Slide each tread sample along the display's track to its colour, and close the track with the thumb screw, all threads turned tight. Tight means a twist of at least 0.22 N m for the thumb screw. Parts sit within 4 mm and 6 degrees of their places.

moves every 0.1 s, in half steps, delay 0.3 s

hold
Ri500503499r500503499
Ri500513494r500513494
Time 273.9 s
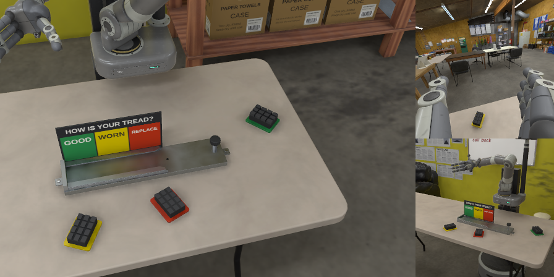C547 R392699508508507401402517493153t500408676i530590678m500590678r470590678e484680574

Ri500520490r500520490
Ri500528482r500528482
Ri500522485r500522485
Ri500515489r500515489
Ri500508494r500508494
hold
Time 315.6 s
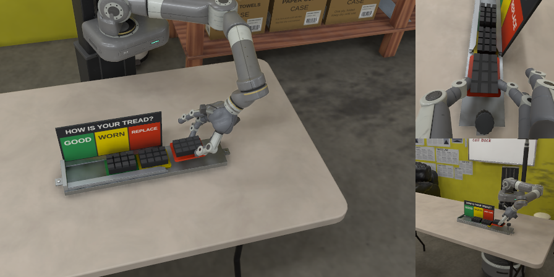C547 R507805529441580488473495596050t500461676i530595677m500535678r470595676e527747634

hold
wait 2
R500506500
R497514499
R493516498
R486512497
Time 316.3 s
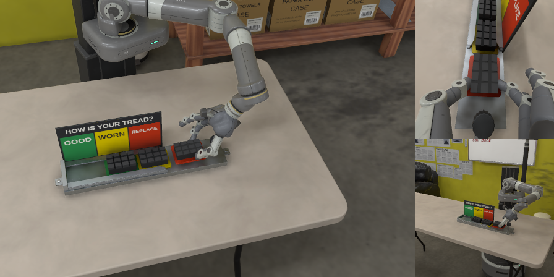C547 R507809530441580488473495596050t500461676i530595677m500535678r470595676e527751635

R481506494
R476502494
R469500492
R465500491
R462500490
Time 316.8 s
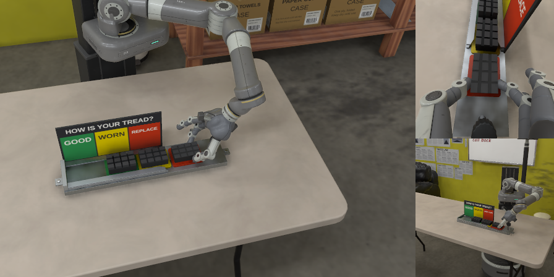C547 R505812529441580488473495596050t500461676i530595677m500535678r470595676e527752634

R462500490
R462500490
R464500489
R467500491
R469500492
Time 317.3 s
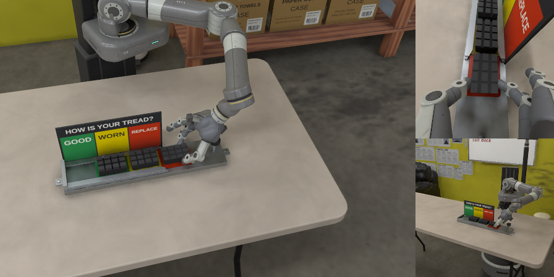C547 R496812527441580488473495596050t500461676i530595677m500535678r470595676e526752633

R481500494
R493500498
hold
hold
Rt500515497m500477494
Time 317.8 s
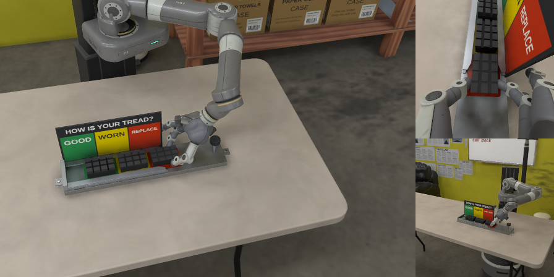C547 R487812524441580488473495596050t500461676i530595677m500535678r470595676e526752631

Rt500505499m500492498
Rt500499500m500501500
Rt500498500m500502500
Rt500497500m500503500
Rt500496500m500503500
Rt500495500i500515492m500505500r500514493
Rt500497500i500520488m500504500r500517491
Ri500521487r500521488
Ri500516489r500516489
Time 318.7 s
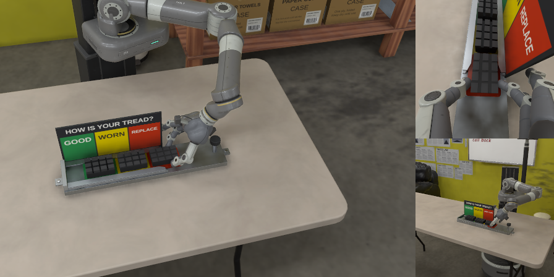C547 R487812524441580488473495596057t500458676i530595677m500539678r470595676e526752631

R504500501i500512491r500512490
R521500505499500504500
R538498510497500510500i500504496r500505496
R543496514497500510500r500503497
R540496516497500510500
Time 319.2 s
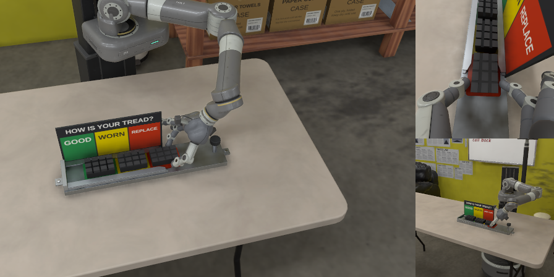C547 R488812524441580488473495596064t500456676i530620661m500542678r470619662e526752631

R522498520r500505496
R507500525r500508493
R493498534501500502500
R485498541r500505496
R479500531500500500500r500501499
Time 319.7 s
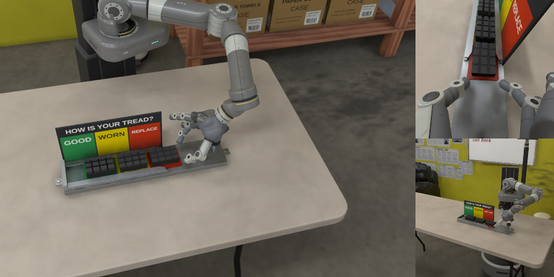C547 R497811528435575486473495596064t500456676i530624657m500542678r470618663e527755636

R476500515
R468500501
R461500493
R458500490
R458500490
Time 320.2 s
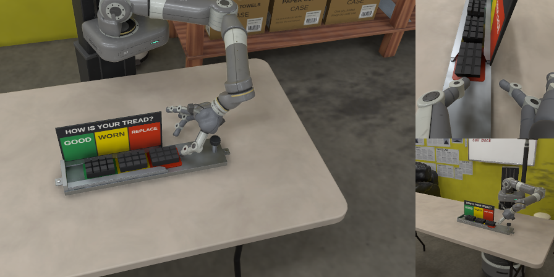C547 R493811536435574485473495596064t500456676i530624657m500542678r470625657e527756645

R462500490
R469500492
R476500494
R482500496e499512496
Rt500501500e499508498
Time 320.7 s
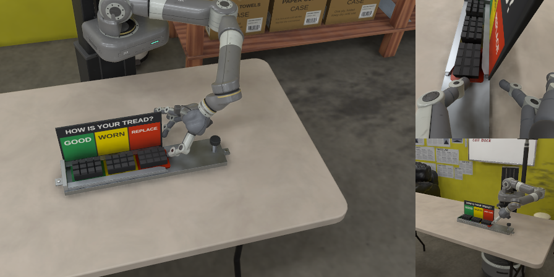C547 R483811534435574486473495596064t500455676i530624657m500542678r470625657e527756642

hold
hold
R493500498t500501501
R496500499t500504500m500496500
R505494502499498498500t500505500m500495500
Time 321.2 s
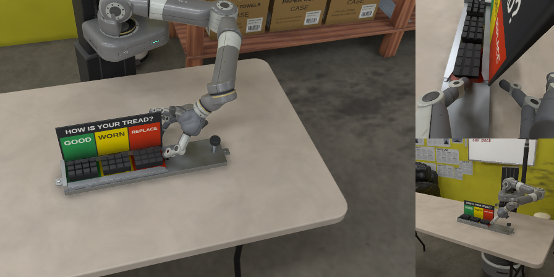C547 R480811533435574485472495596064t500455676i530624657m500542678r470625657e527757642

R519486506501490496500
R539474514502480493500t500502500m500497500r500499500
R550466516503472490500t500508499i500496504m500488498r500497503
R552464515505468490500t500503500i500500501m500496500r500499500
R547464513507466489500t500509498i500495505m500487497r500495504
R545466512507466489500t500498500i500502498m500505501r500501499
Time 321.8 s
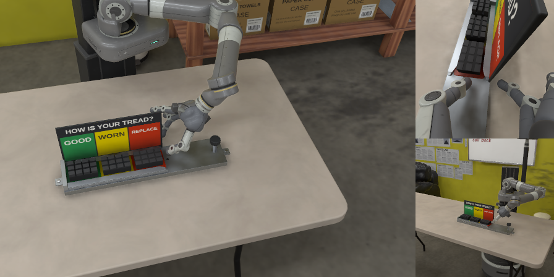C547 R484808534439577480464495593055t500459676i530624657m500538678r470624657e528753647

R540464511507466489500i500502498r500503497
R538464510507466489500t500496501r500503497
R535464509507468489500i500504496r500505496
R534464505509468490500
R531464504510466492500r500509492
